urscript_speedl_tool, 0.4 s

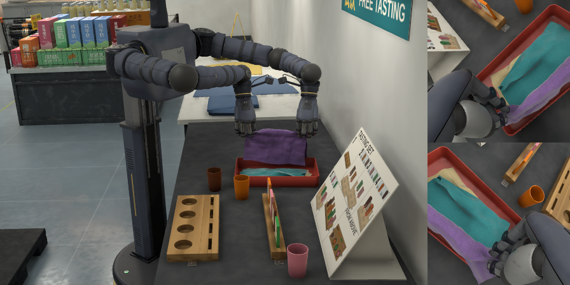R 112 631 1795, 3 95 31, 6 31 -95, 0, tips 16 36 124, 21 51 126, 6 47 117, -12 52 122, -28 54 109. L 301 631 1777, 3 95 31, 25 -31 92, 0, tips 13 -43 124, 23 -53 126, 5 -53 114, -12 -58 122, -28 -60 109. Base. Camera 785, -1 35 94, 100 4 0

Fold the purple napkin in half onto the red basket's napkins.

speedl(in_tool([0.002, -0.002, 0.008, 0.05, 0.01, 0.00]), a=5) # right
rq_move(255) # right
set_thumb([0.000, 0.000, 0.000]) # right
set_index([0.000, 0.000, 0.000]) # right
set_middle([0.000, 0.000, 0.000]) # right
set_ring([0.000, 0.000, 0.000]) # right
set_little([0.000, 0.000, 0.000]) # right
speedl(in_tool([-0.001, 0.000, 0.008, -0.07, 0.00, -0.01]), a=5) # left
rq_move(255) # left
set_thumb([0.000, 0.000, 0.000]) # left
set_index([0.000, 0.000, 0.000]) # left
set_middle([0.000, 0.000, 0.000]) # left
set_ring([0.000, 0.000, 0.000]) # left
set_little([0.000, 0.000, 0.000]) # left
set_base([0.000, 0.000, 0.000])
